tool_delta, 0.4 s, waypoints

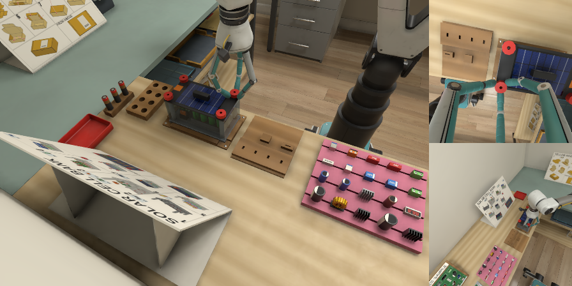R 23 476 531, 1 100 0, -67 0 74, 20, tips 0 -16 198, 15 8 199, -14 8 199. Base. Camera 1409, -5 79 61, 100 7 0

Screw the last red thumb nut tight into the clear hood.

R501500500500500418505t500496500i503501500m497501500 B500500500
